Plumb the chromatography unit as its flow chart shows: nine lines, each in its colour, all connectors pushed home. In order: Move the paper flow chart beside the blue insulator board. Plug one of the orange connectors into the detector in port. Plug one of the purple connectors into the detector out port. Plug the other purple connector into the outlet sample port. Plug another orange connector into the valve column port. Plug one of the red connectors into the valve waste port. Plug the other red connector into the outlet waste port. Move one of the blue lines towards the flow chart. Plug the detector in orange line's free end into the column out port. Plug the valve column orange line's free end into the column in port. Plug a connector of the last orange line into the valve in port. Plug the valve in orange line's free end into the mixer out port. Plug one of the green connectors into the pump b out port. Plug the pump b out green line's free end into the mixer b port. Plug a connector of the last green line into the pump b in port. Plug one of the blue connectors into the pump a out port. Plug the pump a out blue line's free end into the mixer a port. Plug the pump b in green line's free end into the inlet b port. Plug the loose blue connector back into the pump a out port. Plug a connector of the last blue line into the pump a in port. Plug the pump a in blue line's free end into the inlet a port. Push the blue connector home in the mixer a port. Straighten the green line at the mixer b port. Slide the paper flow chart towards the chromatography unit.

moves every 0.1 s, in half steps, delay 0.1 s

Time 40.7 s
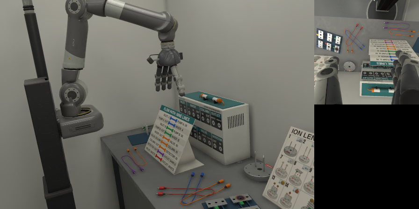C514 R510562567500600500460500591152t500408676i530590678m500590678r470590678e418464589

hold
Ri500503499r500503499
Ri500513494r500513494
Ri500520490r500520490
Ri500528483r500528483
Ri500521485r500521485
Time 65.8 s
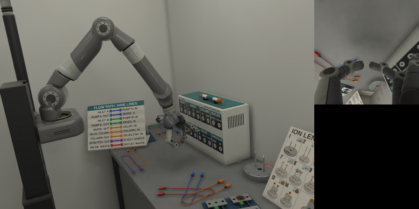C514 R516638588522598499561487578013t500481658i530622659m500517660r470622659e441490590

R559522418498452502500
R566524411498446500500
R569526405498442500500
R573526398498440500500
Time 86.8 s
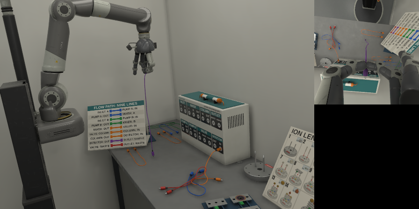C514 R481550633496600498454500589000t500487658i530597675m500508660r470597675e398465588

R527538477
R539556465500500498500
R549576457501500496500
R557588450501500496500t500504498m500494497
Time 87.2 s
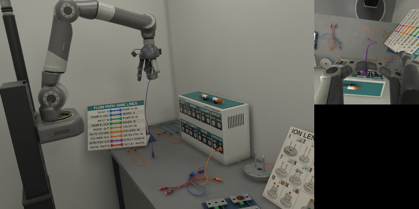C514 R488560627497600498454500589000t500487658i530597675m500508660r470597675e402466588

R560596451501500496500t500505498i500499500m500492496r500499500
R564602453499500494500t500506497i500498501m500491495
R563604459498500491500m500490494r500499501
R562604465496500491500t500507496m500489493r500499501
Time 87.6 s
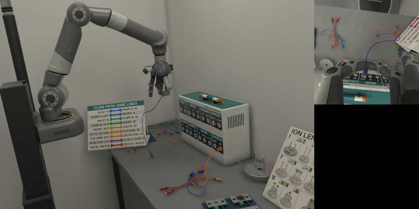C514 R502582616499600498454502589000t500487658i530596676m500508660r470596675e415472587

R562608473492500490500m500488493
R561610481490500490500i500499500
R560610487488500488500
R559608491486498487500
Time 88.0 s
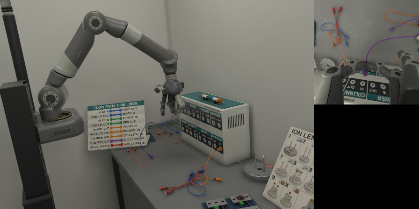C514 R515607610505599491455510589000t500487658i530594676m500507660r470595676e431482589

R555606490482498486500
R554606492483498484500
R556606493485498485500
R558606487486500487500
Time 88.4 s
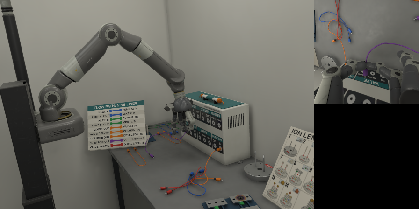C514 R528630608514597479456525586000t500487658i530594676m500507660r470595676e445497598

R560592475490500490500
R562572463493498493500
R555546458
R544528462499498496500
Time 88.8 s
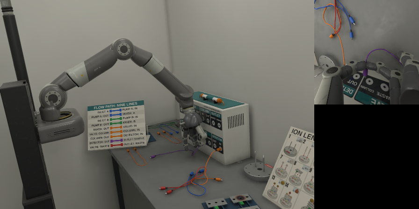C514 R541649601518594472457533584000t500487658i530594676m500507660r470595676e456515603

R530514471
R518508483m500490494r500499500
Rt500506497m500491495
Rt500504498m500494497
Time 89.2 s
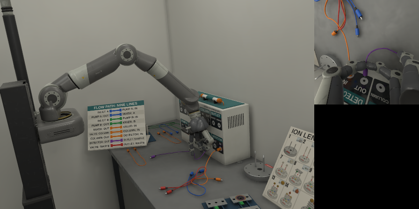C514 R547652595520594472457534584000t500487658i530594676m500508660r470594677e460522600

R500500500i500501500r500501499
Ri500502499r500502499
Ri500502499r500503499
R504496503
R509496506
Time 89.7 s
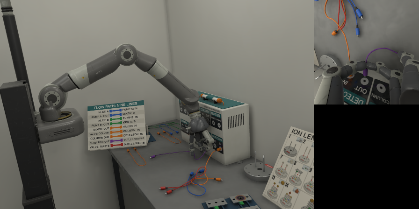C514 R547652595520594472457534584000t500487658i530596675m500508661r470596675e460522600

R511498506
R511502504
R510504502
R508504502
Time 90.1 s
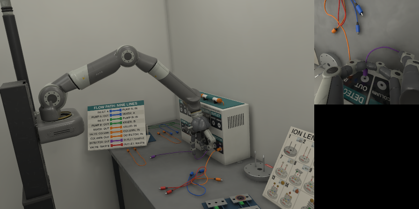C514 R549652596520594472457534584000t500487658i530596675m500508661r470597675e461523600

R508502502
R506500503
R504496503501498496500
R501492504503494493500t500505497m500493496
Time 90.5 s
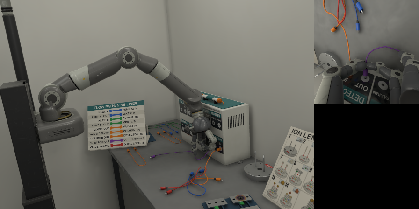C514 R550653596520594472457534584000t500487658i530597675m500508661r470597675e462525600

R499488506506492489500i500499500m500492495r500499500
R498486508507492487500t500506496i500499501m500491494r500498501
R498488508506492489500t500507496i500499501m500489494
R498490508505494493500m500488493
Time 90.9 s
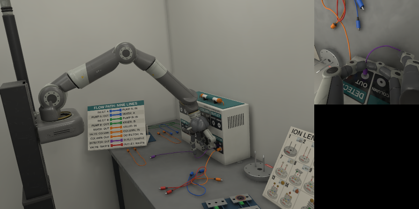C514 R550651597529593477455534583000t500487659i530596676m500508661r470596676e460520600

R501492506503496496500t500508495
R503494505i500499500m500487492r500499500
hold
hold
